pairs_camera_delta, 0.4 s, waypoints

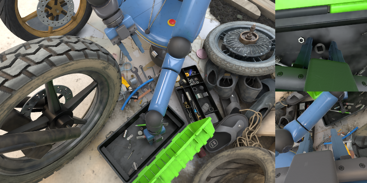R -10 -139 623, 48 67 57, -83 55 6, 42. L 89 254 903, 9 62 78, -89 39 -21, 38. Camera 949, 6 -38 -92

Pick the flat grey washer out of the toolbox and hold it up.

R: position x=+0 y=+0 z=+0 | L: position x=-1 y=+2 z=+4 rotation rx=+0.0 ry=+0.0 rz=+0.1 grip=-38
